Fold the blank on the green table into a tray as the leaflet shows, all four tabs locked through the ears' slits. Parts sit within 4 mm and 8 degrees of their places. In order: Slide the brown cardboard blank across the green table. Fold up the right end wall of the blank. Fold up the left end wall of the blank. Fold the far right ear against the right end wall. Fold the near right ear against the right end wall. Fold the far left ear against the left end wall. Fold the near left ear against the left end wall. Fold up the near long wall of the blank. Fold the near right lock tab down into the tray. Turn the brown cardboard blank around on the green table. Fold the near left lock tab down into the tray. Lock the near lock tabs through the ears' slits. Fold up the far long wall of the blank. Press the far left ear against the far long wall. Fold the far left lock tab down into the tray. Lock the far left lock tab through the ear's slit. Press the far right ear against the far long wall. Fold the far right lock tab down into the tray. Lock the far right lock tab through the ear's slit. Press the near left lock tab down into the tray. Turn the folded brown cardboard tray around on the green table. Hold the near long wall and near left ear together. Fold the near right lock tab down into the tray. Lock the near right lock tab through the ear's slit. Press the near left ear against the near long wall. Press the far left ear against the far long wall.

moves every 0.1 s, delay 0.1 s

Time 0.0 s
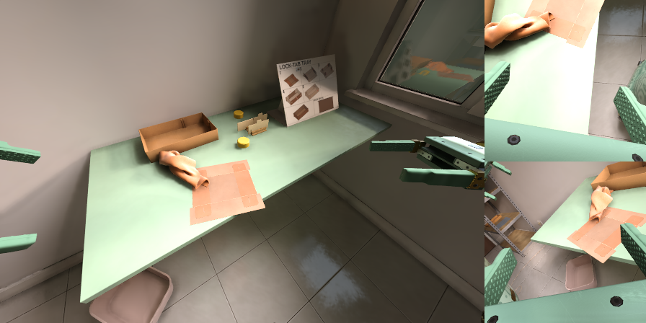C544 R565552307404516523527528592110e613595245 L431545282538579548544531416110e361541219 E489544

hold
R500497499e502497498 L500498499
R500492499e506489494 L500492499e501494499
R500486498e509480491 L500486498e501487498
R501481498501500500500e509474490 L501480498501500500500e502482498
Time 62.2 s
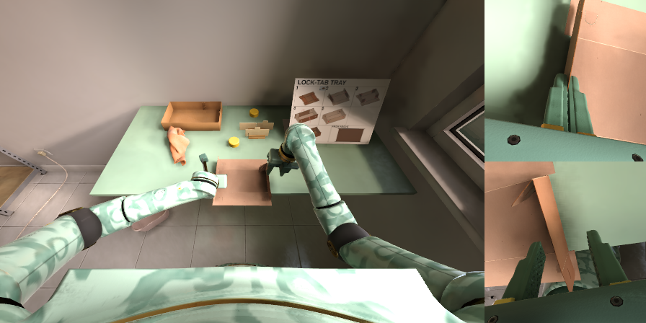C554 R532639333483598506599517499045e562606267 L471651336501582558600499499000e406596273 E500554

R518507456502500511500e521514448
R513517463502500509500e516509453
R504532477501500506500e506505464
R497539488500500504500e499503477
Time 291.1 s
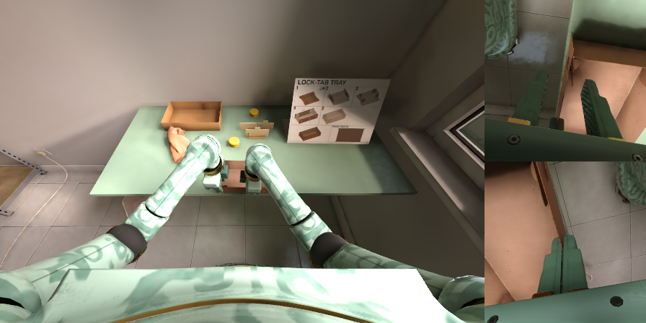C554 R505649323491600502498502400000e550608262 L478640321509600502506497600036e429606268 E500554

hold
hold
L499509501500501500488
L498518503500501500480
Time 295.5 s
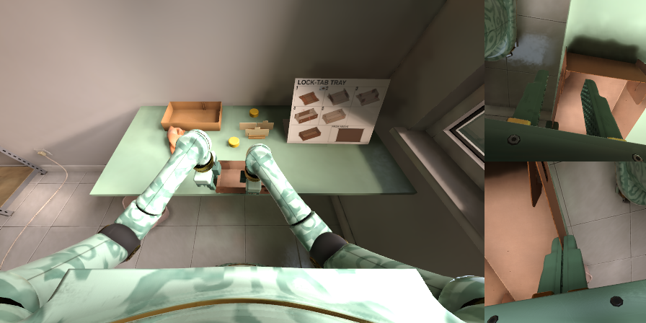C554 R505649323491600502498502400000e550608262 L470635322508600504508495600036e425605268 E500554

L486497497506515507500
L488498497507515507506
L488498497507515507500
L488498497507514507500
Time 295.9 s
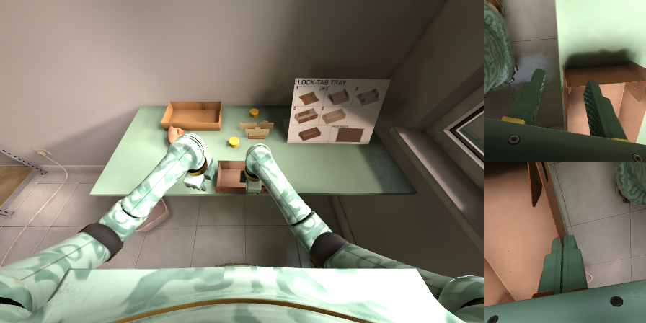C554 R505649323491600502498502400000e550608262 L464634321500599513530488595042e416603268 E500554

L488498498507514507500
L488498498507514507504
L488497497507514507500
L489497497507515507500
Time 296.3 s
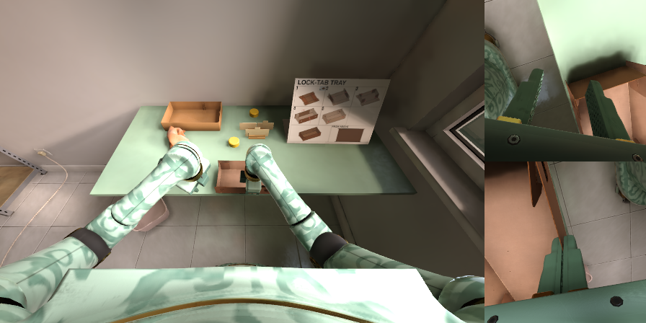C554 R505649323491600502498502400000e550608262 L459633320494597524551483585046e411602265 E500554

L489497498507515507500
L488497498507514507503
L489497497507514507500
L489497497508514507500
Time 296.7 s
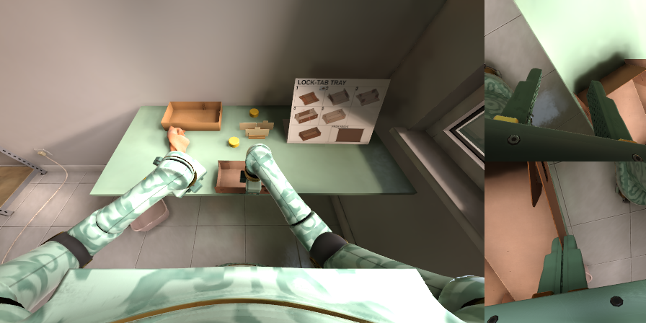C554 R505649323491600502498502400000e550608262 L454632319490593535569481569049e403600262 E500554

L489497497508514507500
L489497498507515507504
L489497498507515507500
L489497498507514507500
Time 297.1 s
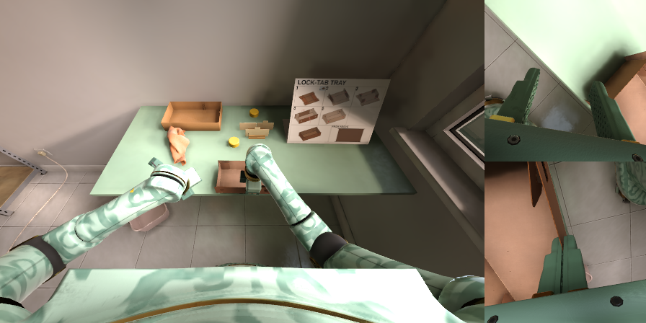C554 R505649323491600502498502400000e550608262 L450630319490588547584482550053e394596259 E500554

L490497497507514507500
L490497497507514507504
L490496497507515507500
L490496497507515507500
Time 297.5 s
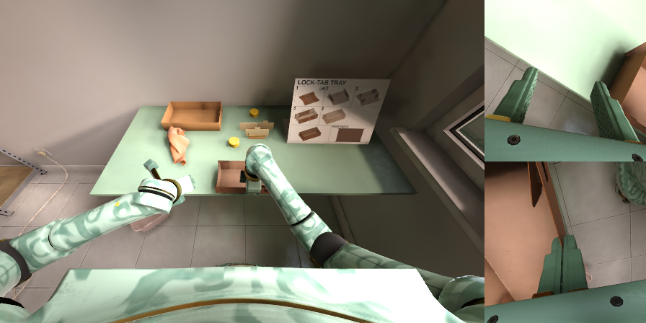C554 R505649323491600502498502400000e550608262 L446629317492581558595488530057e386590256 E500554

L490496498507514507500
L490497497507514507503
L490497497507515506500
L491497497507514506500
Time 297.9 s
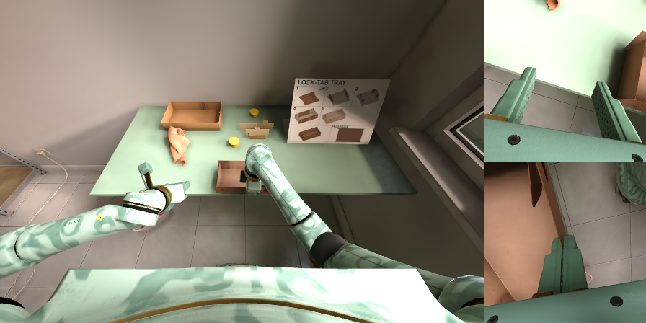C554 R505649323491600502498502400000e550608262 L442628316498574567600496508060e377582252 E500554

L495497498505509504500
hold
L500500500
hold
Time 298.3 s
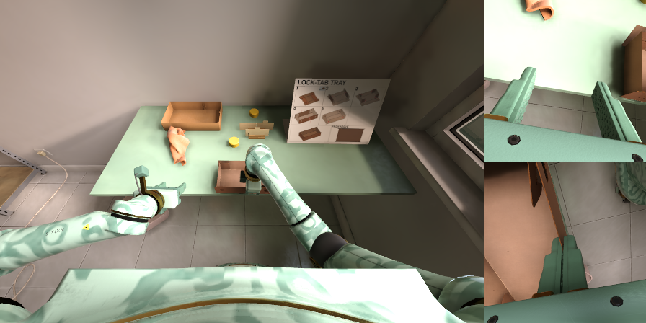C554 R505649323491600502498502400000e550608262 L440627316502570571600500497060e373576250 E500554

R500499499500501500500
R496498499500508500500
R493497498500515500500
R491498498500518500500
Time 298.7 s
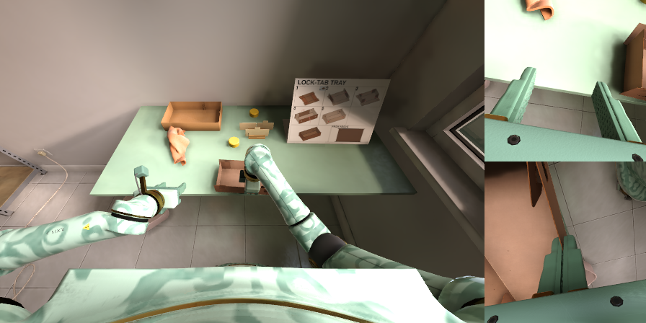C554 R504649323491600503491502400000e549608262 L440627316502570571600500497060e372576250 E500554

R491499499500518499500
R491499499500518499500e490499498
R491499500500518500500e495499501
R491500501500518500500e499498505
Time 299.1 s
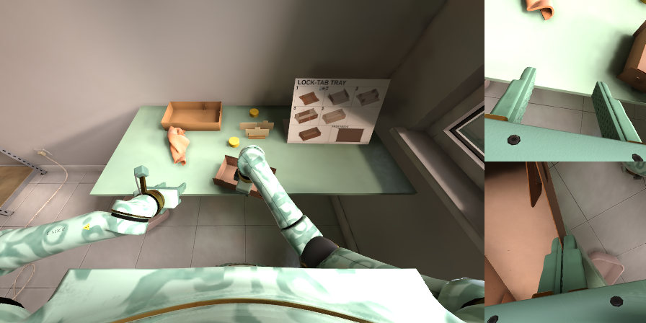C554 R500648322493600505465503406000e544608260 L440627316502570571600500497060e373576250 E500554

R491500501500518500500e500497506
R492499502500518500500e500497507
R492499503500518501500e498497507
R492500503499518501500e495497505
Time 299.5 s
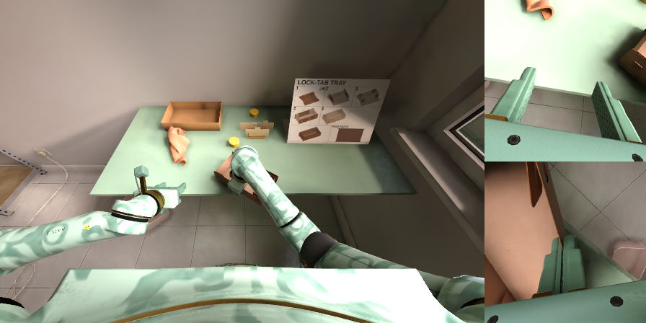C554 R497648323495600507441503419000e544607262 L440627316502570571600500497060e373576250 E500554

R491500504499518500500e494496506
R491499504500518500500e496495508
R492499505500518500500e498495510
R493499506500518500500e498494510
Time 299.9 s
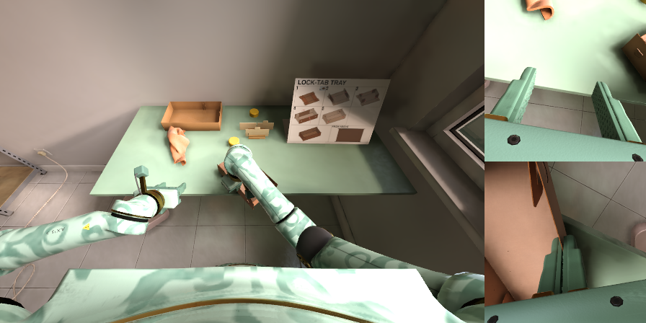C554 R493648325497600508421503438000e542606265 L440627316502570571600500497060e373576250 E500554

R494500506500518500500e495495508
R494499507500518501500e494494508
R494500507500518501500e495494509
R494499507500518500500e494493509
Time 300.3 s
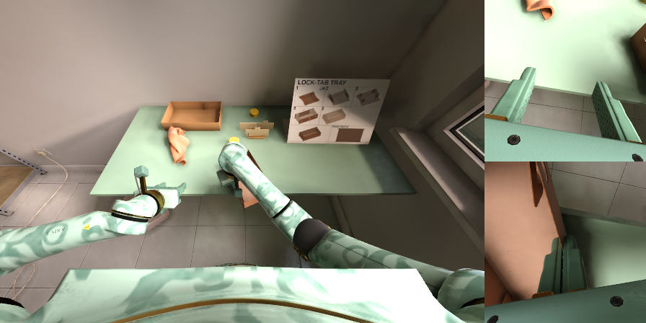C554 R490649328499600509408502462000e540603269 L440627316502570571600500497060e373576250 E500554

R495499507500518500500e494493510
R496499508500518500500e496492511
R497500509500518500500e494492509
R497499509500518500500e492492508
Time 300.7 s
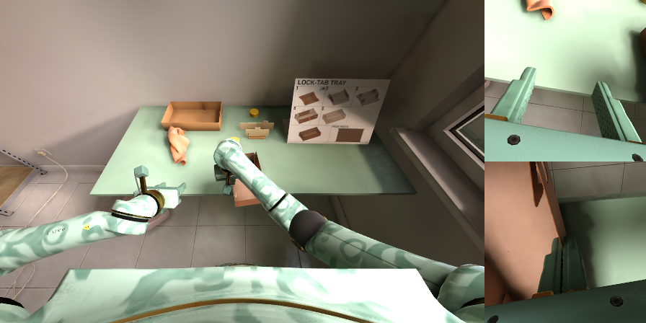C554 R488649331502600509401503488000e538600273 L440627316502570571600500497060e373576250 E500554

R497499509500518501500e494492509
R498499509500518501500e497492511
R499500509500518500500e495491510
R500500510500518500500e493491508
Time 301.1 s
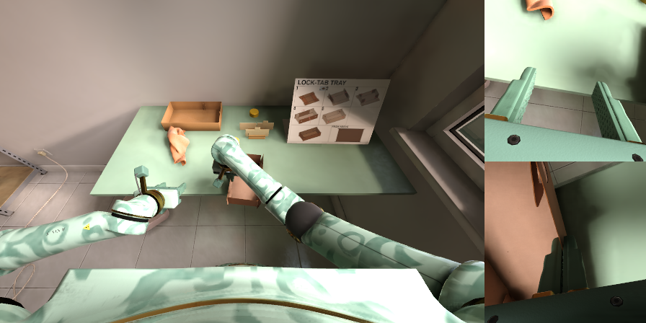C554 R487649335504600508401502515000e535596277 L440627316502570571600500497060e373576250 E500554

R500499510500518500500e492491507
R501500510500518500500e495491509
R501500509499518500500e498490512
R502500509499518501500e498490511
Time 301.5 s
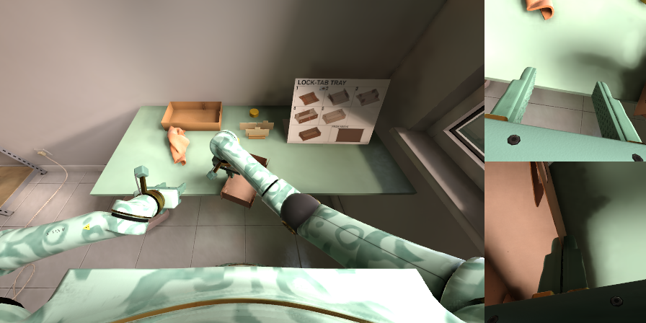C554 R488649340506600507409503540000e532592281 L440627316502570571600500497060e373576250 E500554

R503500510500519501500
R504500509500519500500
R505500509499518500500
R505500509499518500500
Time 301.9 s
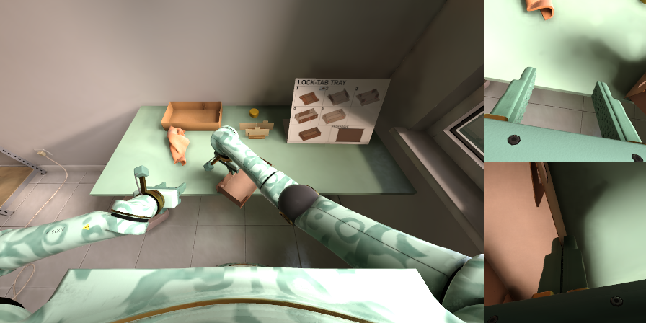C554 R489648344508600505423503564000e531588284 L440627316502570571600500497060e373576250 E500554

R505500509500518500500
R506500508500518501500
R507500507500518501500
R508500507499519501500
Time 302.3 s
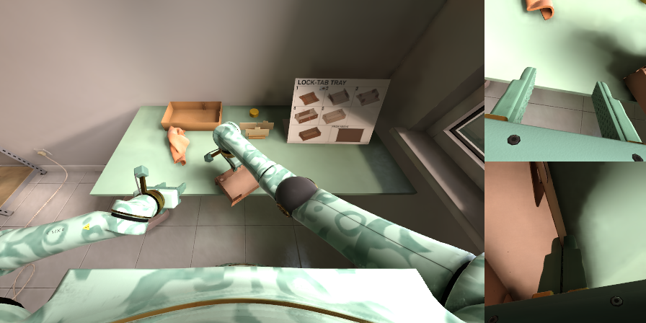C554 R491648347509600504443502582000e529584287 L440627316502570571600500497060e373576250 E500554

R507500507499519500500
R508500507499518500500
R509500506500518501500
R509500505500518501500
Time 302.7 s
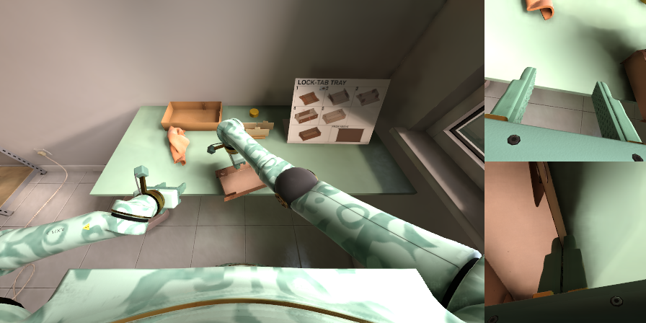C554 R495648350510600501467503594000e528579290 L440627316502570571600500497060e373576250 E500554

R509500504500518501500
R509501504499519501500
R510503504499517500500
R506502502500511500500
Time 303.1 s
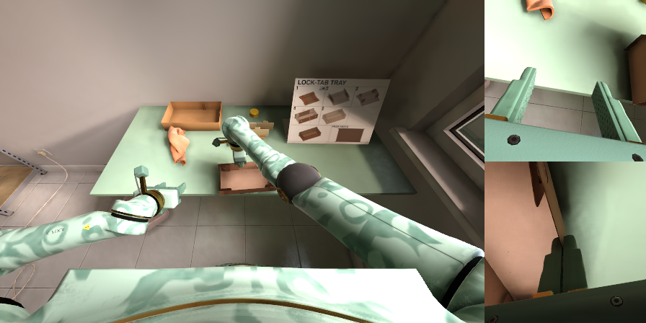C554 R499648352509600498494503600000e529578292 L440627316502570571600500497060e373576250 E500554

R502501500500504501500
R500500500
hold
hold
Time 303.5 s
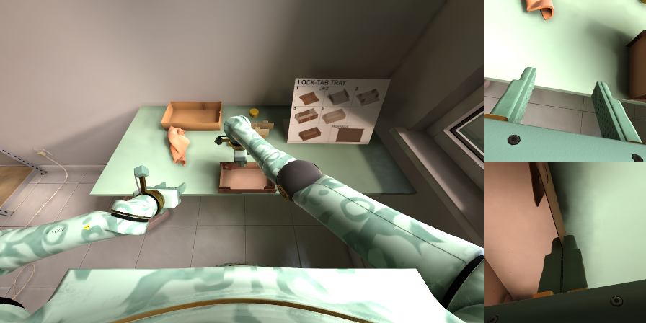C554 R500649353510600498500503600000e529576293 L440627316502570571600500497060e373576250 E500554

L504502500504504505500
L508504500509508509500
L511505499511511511500
L511504499511511511500
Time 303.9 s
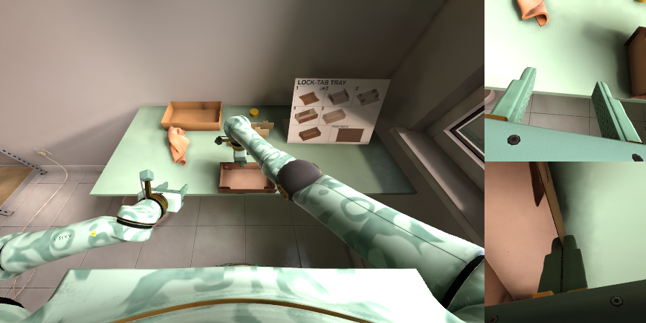C554 R500649353510600497500503600000e529576293 L442628316502565576599509489060e374578249 E500554

L511504500510511511500
L510505500510511511500
L511505499511511511500
L511505498511511511500
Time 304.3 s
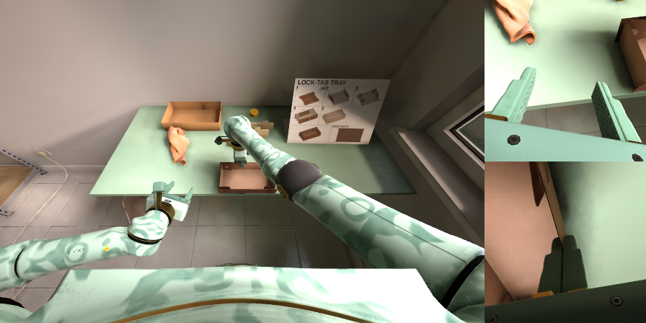C554 R500649353510600497500503600000e529576293 L446630316506553585593527476060e376582249 E500554

L512504499511511511500
L512504499511511510500
L511504499510511510500
L511505499510511511500
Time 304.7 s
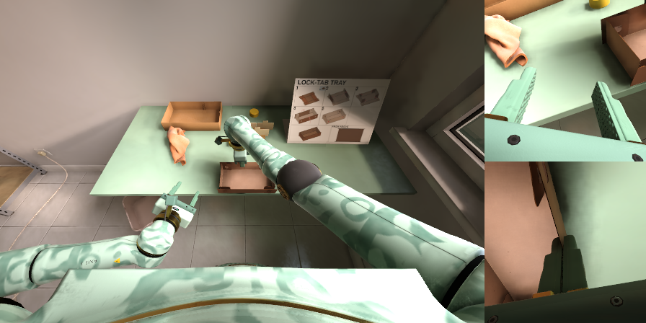C554 R500649353510600497500503600000e529576293 L451632315513540591583546468060e378585249 E500554

L512505499511511511500
L512504499511511511500
L511504498510511511500
L511505498510511511500e504501509
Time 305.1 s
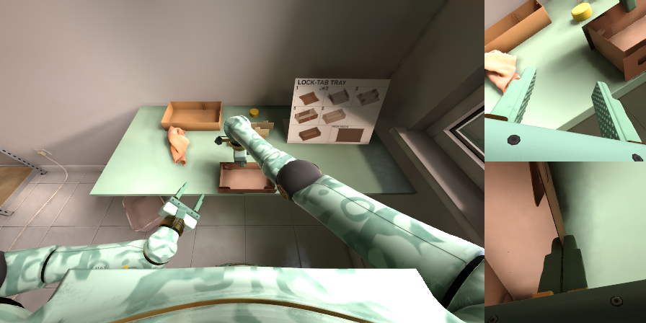C554 R500649353510600497500503600000e529576293 L456634315522528593568564464060e380586251 E500554

L512505498511511511500
L511505498511511510500
L510505497510511510500
L510504497510511510500
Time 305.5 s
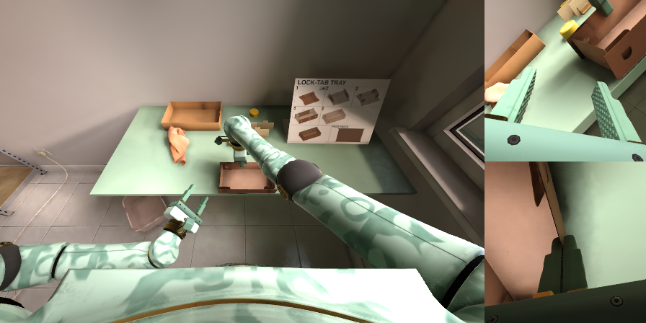C554 R500649353510600497500503600000e529576293 L461636314534518593552579466060e382587254 E500554

L510504497511511510500
L509505497511511510500
L508505497511511510500
L509505497511511510500
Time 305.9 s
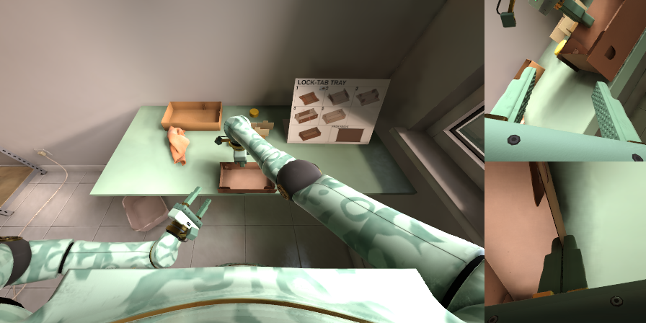C554 R500649353510600497500503600000e529576293 L465638312546509588534590473060e384588256 E500554

L509505496511511510500
L509505496511511511500
L509505496511511511500
L509506497511511510500
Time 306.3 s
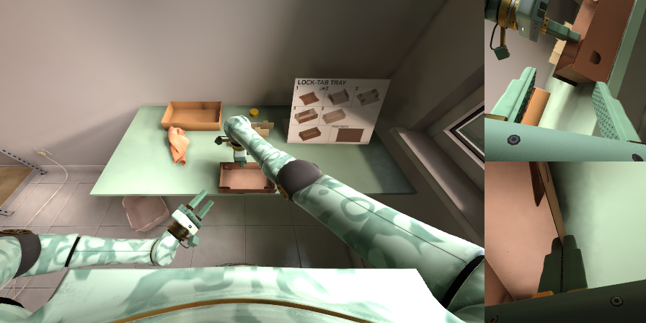C554 R500649353509600497500503600000e529576293 L469641311559503581516598485060e385588260 E500554

L511506498511511510500
L513506501510510510500
L515505508506507507500
L515503513502504503500
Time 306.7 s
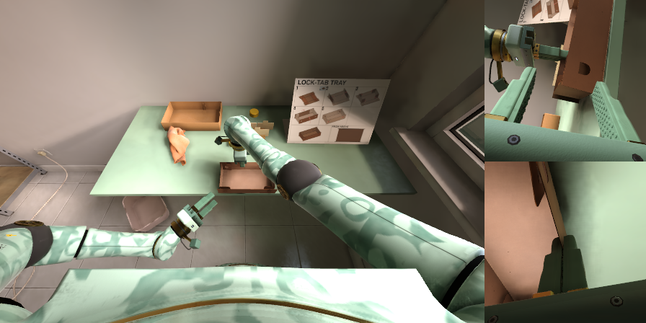C554 R500649353509600497500503600000e529576293 L474644310570500571501600499060e388588264 E500554

L509501510
L503500503500500500500
hold
hold
L504492505
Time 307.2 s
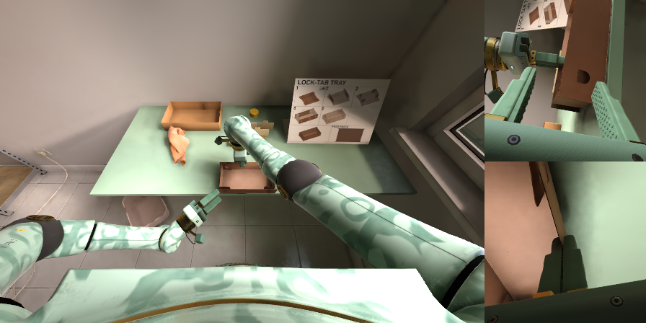C554 R500649353510600497500503600000e529576293 L477644314572500570500600500060e391589267 E500554

L508485510e499493510
L507486512
L503493510
L500497508
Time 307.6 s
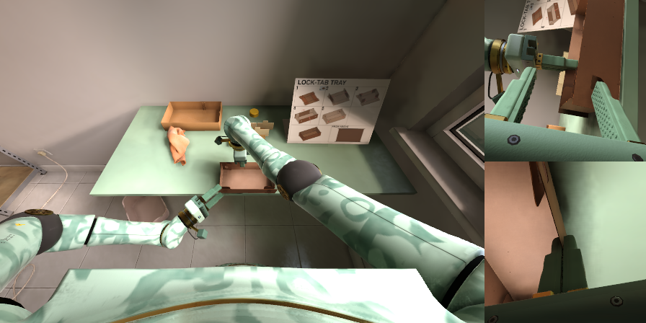C554 R500649353509600497500503600000e529576293 L479640317572500570500600500060e391587270 E500554

L500499506
L500500504
L500500501
L500502495
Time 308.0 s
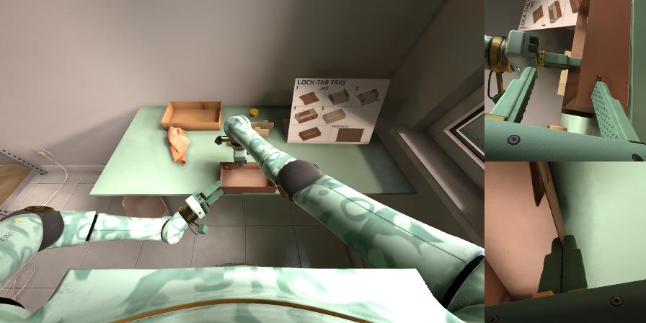C554 R500649353509600497500503600000e529576293 L479639320572500570500600500060e391587271 E500554

L499504491
L496510488
L494514488
L496510491
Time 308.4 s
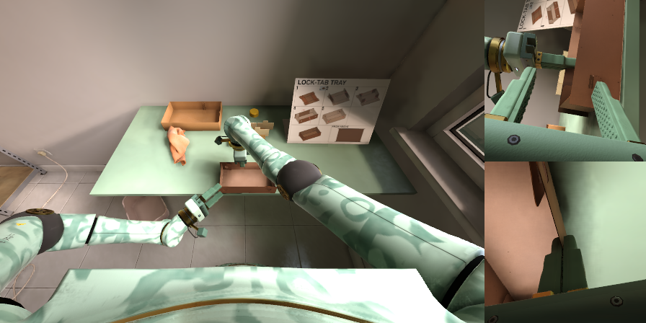C554 R500649353509600497500503600000e529576293 L479642317572500570500600500060e391588269 E500554

hold
hold
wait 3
L500499501
hold
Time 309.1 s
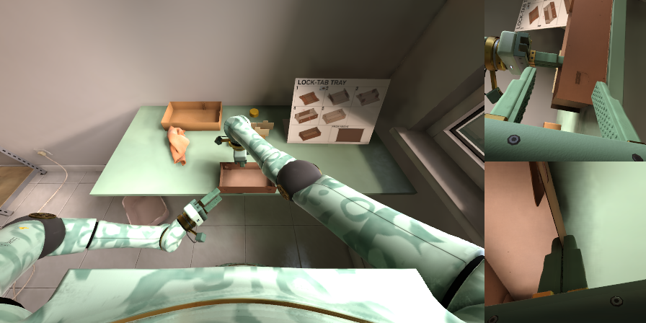C554 R500649353509600497500503600000e529576293 L478644314572500570500600500060e392589268 E500554

hold
hold
L510495504
L519491509
L517492511
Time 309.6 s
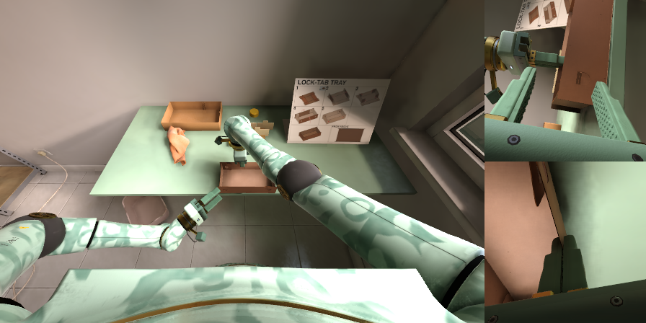C554 R500649353510600497500503600000e529576293 L479643315572500570500600500060e392589269 E500554

L509497509
L504499508
L501499507
L500498505
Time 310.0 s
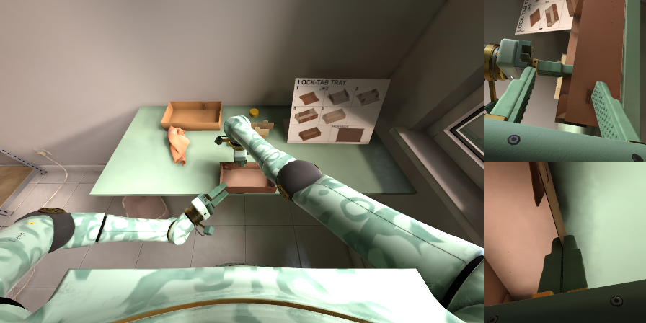C554 R500649353509600497500503600000e529576293 L484642320572500570500600500060e395589271 E500554

L500497501
L500496500
L500496499
hold
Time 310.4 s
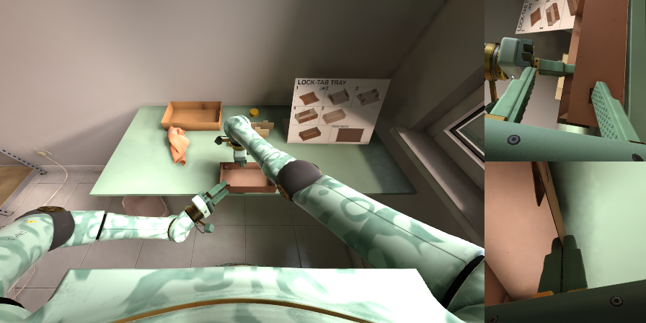C554 R500649353509600497500503600000e529576293 L484641321572500570500600500060e394589272 E500554

hold
L500502498
L500504496
L497504492
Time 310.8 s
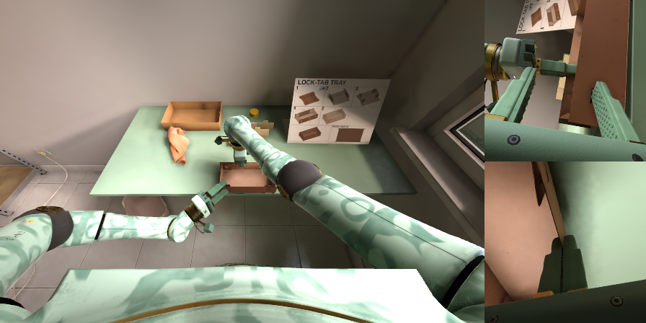C554 R500649353509600497500503600000e529576293 L484640320572500570500600500060e394589271 E500554

L494503489
L489503486
L488503485
L491502490
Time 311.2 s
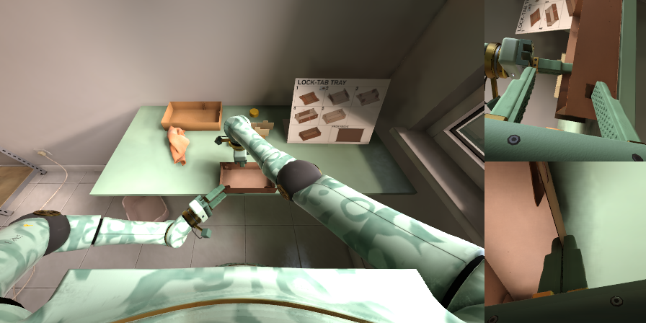C554 R500649353509600497500503600000e529576293 L481642316572500570500600500060e393589269 E500554

L497501496
hold
hold
L495496499495496496500
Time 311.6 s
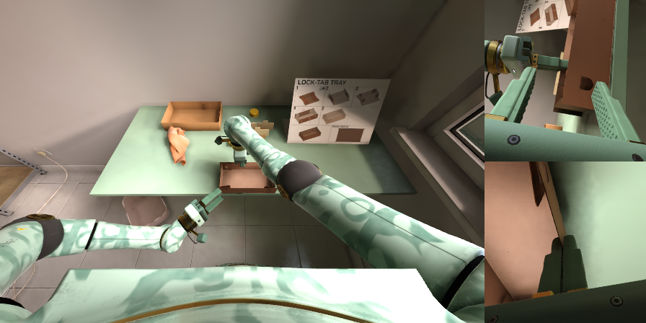C554 R500649353509600497500503600000e529576293 L479643314572500570500600500060e391589267 E500554

L489493498491491492500
L486492498489489490500
L487492498489489489497
L487492498489489490500e493498490
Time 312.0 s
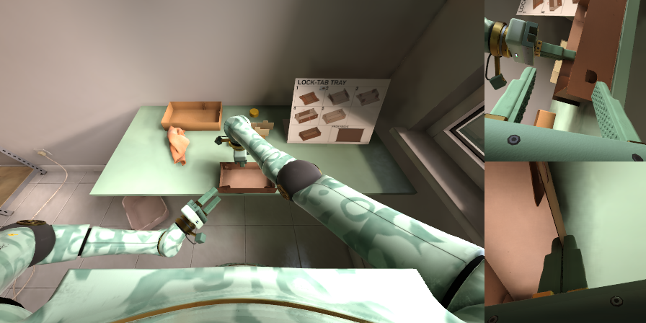C554 R500649353509600497500503600000e529576293 L475640313565502576510599490060e388589264 E500554

L487492498490489490500
L486492498490489490500
L487493497489489490500
L487493498489488490500
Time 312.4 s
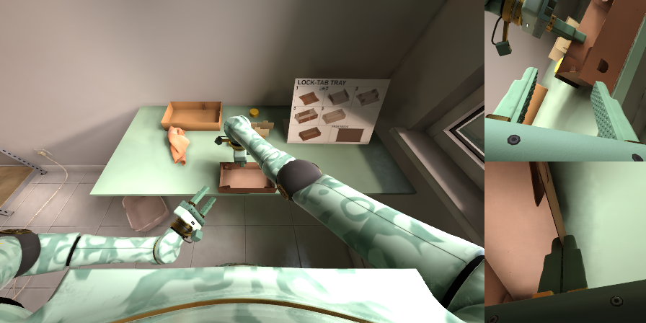C554 R500649353509600497500503600000e529576293 L470637313552506585527594477057e385588259 E500554

L487493498489489490500
L487493497490489490500
L488493497490489490497
L492495499489489491497
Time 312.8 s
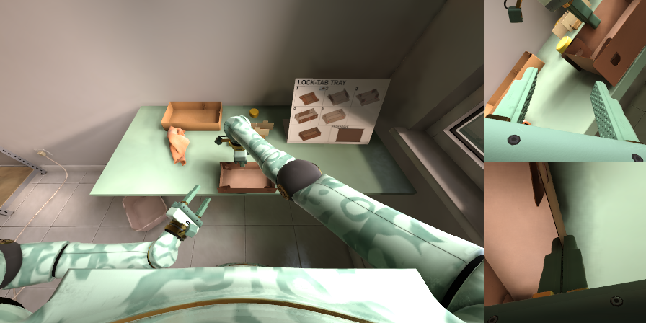C554 R500649353509600497500503600000e529576293 L464634312539514591544584468057e382587254 E500554

L495496501488489491500
L499498502488488492500
L501499503487488492500
L502499503487489492500
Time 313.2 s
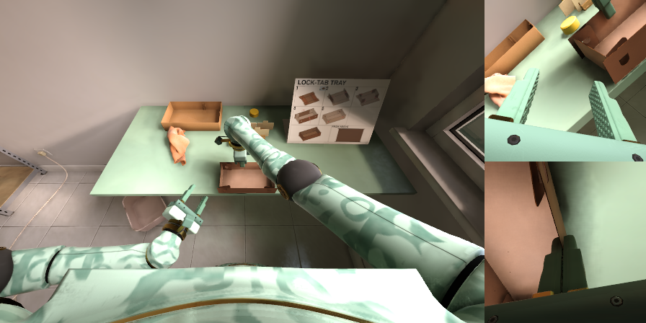C554 R500649353509600497500503600000e529576293 L461633312526526593560571463054e382588251 E500554

L502499503487489492496
L502500502488489493500
L502499502488489493500
L502499502487489492500
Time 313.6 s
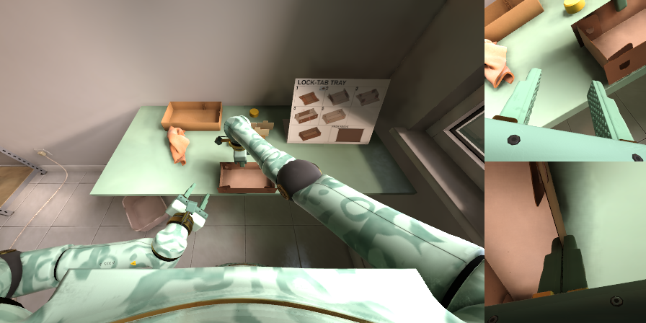C554 R500649353509600497500503600000e529576293 L462633314515541590574556462050e385591251 E500554

L503499502487489492500
L503499502487489493500
L503499501487489493496
L503500501487489492500
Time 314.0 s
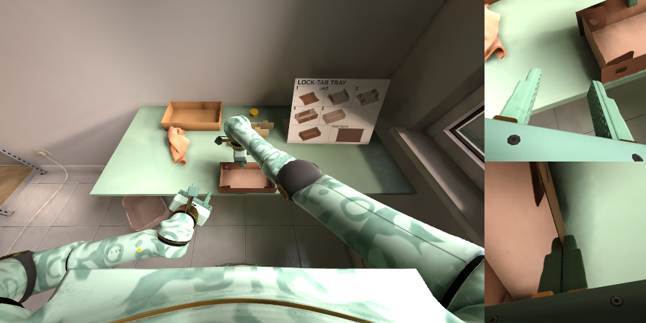C554 R500649353509600497500503600000e529576293 L463633315506557582585540466050e390595251 E500554

L503499501488489492500
L503499501487489493500
L503499501487489493497
L503499501487489493500
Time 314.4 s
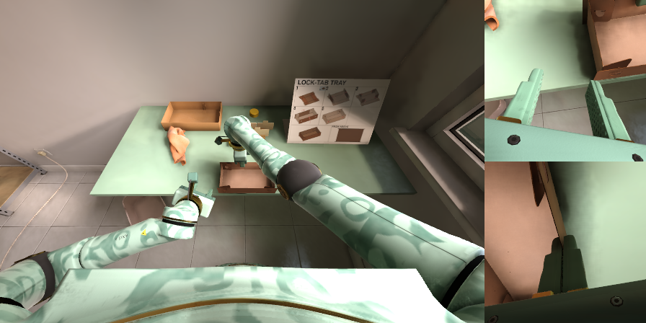C554 R500649353509600497500503600000e529576293 L464633315501571571593524474046e396600251 E500554

L503498501488490493500
L503499501493494495500
L501499500
hold
